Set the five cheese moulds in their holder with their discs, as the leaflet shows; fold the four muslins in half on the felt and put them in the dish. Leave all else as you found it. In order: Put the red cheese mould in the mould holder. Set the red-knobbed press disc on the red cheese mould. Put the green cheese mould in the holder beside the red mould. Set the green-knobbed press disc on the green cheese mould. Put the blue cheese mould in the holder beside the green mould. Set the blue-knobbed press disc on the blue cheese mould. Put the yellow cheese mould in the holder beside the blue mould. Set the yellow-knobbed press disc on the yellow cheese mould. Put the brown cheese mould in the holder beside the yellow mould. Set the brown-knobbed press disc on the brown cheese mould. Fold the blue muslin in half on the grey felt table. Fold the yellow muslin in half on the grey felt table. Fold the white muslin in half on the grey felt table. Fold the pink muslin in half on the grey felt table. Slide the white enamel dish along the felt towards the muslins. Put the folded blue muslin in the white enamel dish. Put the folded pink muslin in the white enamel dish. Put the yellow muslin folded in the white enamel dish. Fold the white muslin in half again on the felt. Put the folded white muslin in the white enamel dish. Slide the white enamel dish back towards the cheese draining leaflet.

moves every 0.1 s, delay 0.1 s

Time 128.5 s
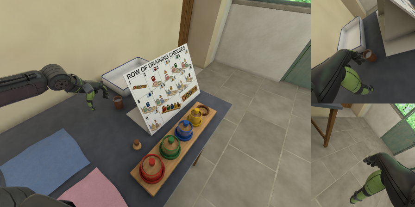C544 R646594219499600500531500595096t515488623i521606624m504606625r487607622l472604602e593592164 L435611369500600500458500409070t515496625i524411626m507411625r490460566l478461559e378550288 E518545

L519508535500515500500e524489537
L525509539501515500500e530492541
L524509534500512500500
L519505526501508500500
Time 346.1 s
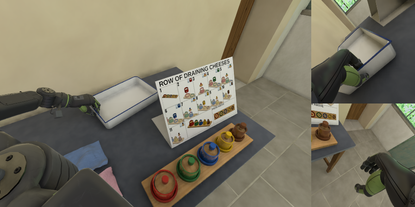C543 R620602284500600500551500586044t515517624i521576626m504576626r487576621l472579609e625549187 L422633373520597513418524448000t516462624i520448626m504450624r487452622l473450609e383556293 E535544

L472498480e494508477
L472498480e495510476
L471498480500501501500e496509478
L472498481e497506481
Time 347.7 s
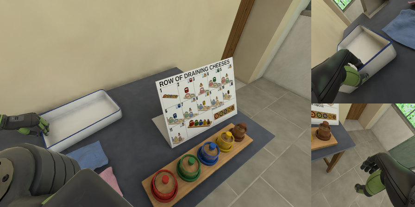C543 R620602284500600500551500586044t515517624i521576626m504576626r487576621l472579609e626550188 L373633341517598511417520449000t515462624i520449626m507450624r488452622l473450609e380567269 E535544

L472499482
L472498483
L472498483500500501500
L473498483
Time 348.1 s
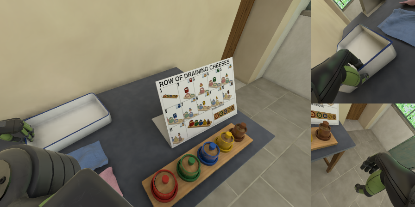C543 R620602284500600500551500586044t515517624i521576626m504576626r487576621l472579609e626550188 L361633334516598510416519448000t515462624i521449626m506450624r488452622l473450609e380568271 E535544

L478498486499500501500
L485498490
L493498495
L498498498500500501500
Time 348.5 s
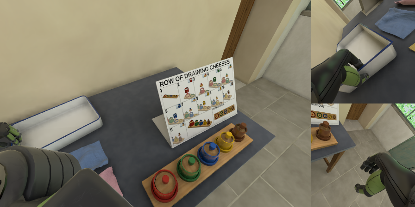C543 R620602284500600500551500586044t515517624i521576626m504576626r487576621l472579609e626550187 L352633328516598509416518448000t515462624i521449626m506450624r488452622l473450609e382569277 E535544

Lt501472487i499517492
L501498500
hold
Rt500501500i500499500m500499500r500496500l501496500 Lt500478491i500513494m499509494
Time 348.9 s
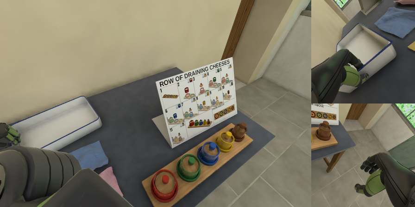C543 R620602284500600500551500586044t515517624i521576626m504576626r487576621l472579609e626550188 L352633328515598509416517448000t515462624i519449626m506450624r488452622l473450609e382569278 E535544

Rt501509499i500495499m500497499 Lt500492498i500504499m499503499r500501500
Rt500504500i500496500m500496500 Lt500501500i500499500m500499500r500499500l500499500
Rt501511498i500494499m500497499l500499500 Lt500503500i500497500m501497500r500496500l500496500
Rt500499500i501500500m500501500 Lt500504500i500496500m501495500r500495500l500495500
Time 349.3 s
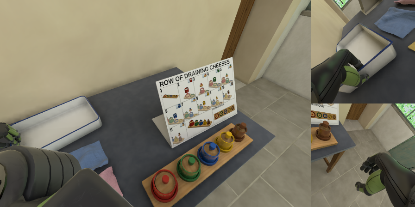C543 R620602284500600500551500586035t515523624i521572625m504573625r487573621l473575609e626550188 L352633328515598509416517448001t515465625i519448626m506449624r488451622l473450609e382569277 E535544

Rm500499500 Lt500515499i500478500m501482502r500478500l499480501
Ri500502500 Lt500518499i501474497m500485501r500481500
Lt500511499i502481497m499490500r500487499
Lt500502500i501494499m499493500r500493499l501492499
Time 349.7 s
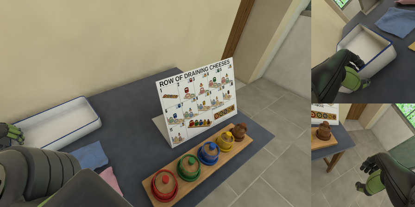C543 R620602284500600500551500586035t515522624i521572625m504572625r487572621l473575609e626550188 L352633328515598509416517448034t515480624i520429625m507433625r488432622l472431610e382569278 E535544

Lm499495500
Lm498496500
Li500502500
hold
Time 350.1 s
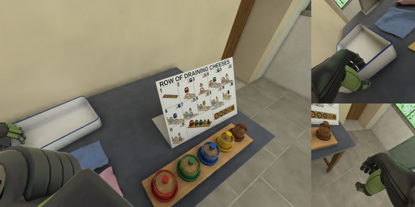C543 R620602284500600500551500586035t515522624i521572625m504572625r487572621l473575609e626550188 L352633328515598509416517448037t515479624i520427625m505428625r488427621l473426609e382569278 E535544

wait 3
R501500500 L501497500
R497500501 L500488500
R493500502 L500478499
R488500502 L501471499500499500500
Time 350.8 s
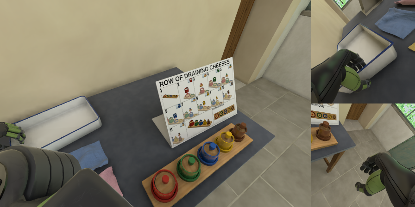C543 R619602284500600500551500586035t515522624i521572625m504572625r487572621l473575609e626550188 L352631328515598509416517448036t515479624i521428625m504428625r488427621l473425609e381568277 E535544

R483500503 L501470498499497501500
R482500504 L502475499498492502500
R481500504 L503482500497488503500
R482500504 L505486500497486503500
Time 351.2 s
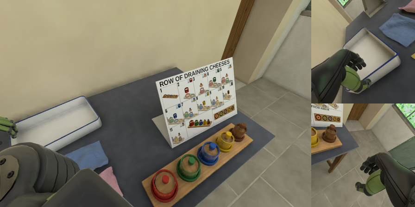C543 R612602286500600501551499586035t515522624i521572625m504572625r487572621l473575609e627550192 L351620328513599508419515443036t515479624i521428625m504428625r488427621l473425609e379561269 E535544

R482500504 L507488499497486503500
R482500504 L508489499497486503500
R482500504 L510491500496485503500
R482500505e501497516 L511493500496485503500
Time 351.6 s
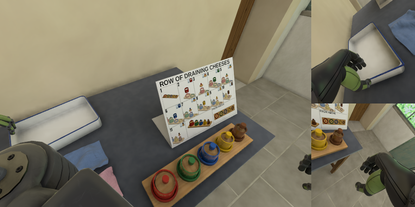C543 R604602287500600500551499586035t515522624i521572625m504572625r487572621l473575609e627550197 L353615328506600505432508427036t515479624i521428625m504428625r488427621l473425609e380555256 E535544

R482500504e500496517 L512494500497487504500
R486500503 L510496500498489503500
R491501502 L509498500499492502500
R496499502 L505498499499496501500
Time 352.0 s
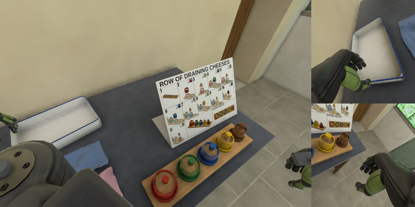C543 R596602289500600500551500586035t515522624i521572625m504572625r487572621l473575609e627549204 L357613328501600501448501415036t515479624i521428625m504428625r488427621l473425609e381549248 E535544

hold
R501500500
hold
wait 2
R503501500 L502499500
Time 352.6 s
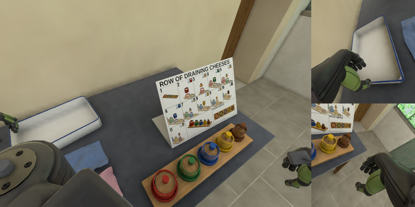C543 R595602290500600500551499586035t515522624i521572625m504572625r487572621l473575609e627549205 L358613327500600500451500413036t515479624i521428625m504428625r488427621l473425609e381548247 E535544

L502500500
hold
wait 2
L502498501
B500500501
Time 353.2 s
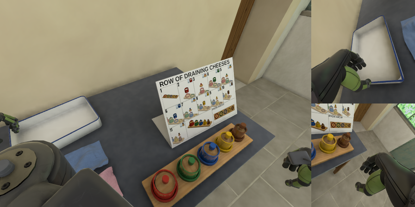C543 R595602290500600500551499586035t515522624i521572625m504572625r487572621l473575609e627549205 L358613327500600500451500413036t515479624i521428625m504428625r488427621l473425609e381548247 E535544

L503499502
L504499503 B499501503
L505499504500501500500 B499501504
L505499504 B499501504
